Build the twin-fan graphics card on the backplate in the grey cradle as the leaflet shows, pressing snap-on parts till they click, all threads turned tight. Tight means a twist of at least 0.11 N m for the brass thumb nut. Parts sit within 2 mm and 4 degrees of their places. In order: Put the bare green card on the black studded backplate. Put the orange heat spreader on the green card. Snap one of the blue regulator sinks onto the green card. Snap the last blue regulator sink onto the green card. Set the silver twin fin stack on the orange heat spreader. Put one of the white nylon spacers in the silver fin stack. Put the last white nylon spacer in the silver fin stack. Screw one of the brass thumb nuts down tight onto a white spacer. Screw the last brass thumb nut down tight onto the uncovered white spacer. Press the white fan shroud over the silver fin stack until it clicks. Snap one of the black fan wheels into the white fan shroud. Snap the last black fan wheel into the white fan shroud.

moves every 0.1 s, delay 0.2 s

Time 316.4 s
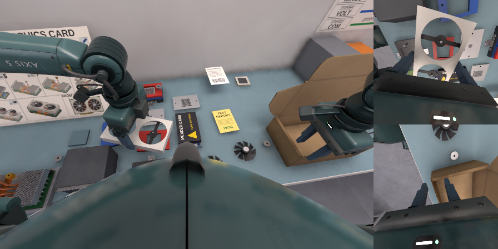C554 R582593297500600499489501599042e635535244 L466591310499600500521501598097e394523296 E500554

B490541532
B491540532
B491540531
B491539530
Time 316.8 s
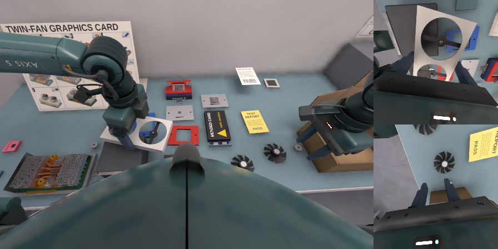C554 R582593297500600500489500599042e636535244 L466591310499600500521501598097e394523296 E500554

B491538529
B492536528
B492534526
R501500500 B493532525
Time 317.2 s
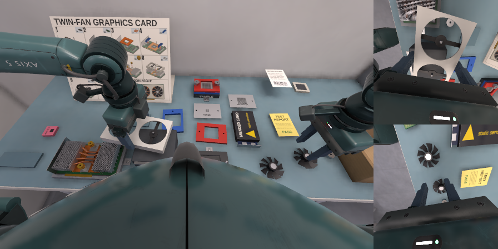C554 R582593297500600500489500599042e636535245 L466591310499600500521500598097e394523296 E500554

B493530524
B494528522
B494526520
B495523518
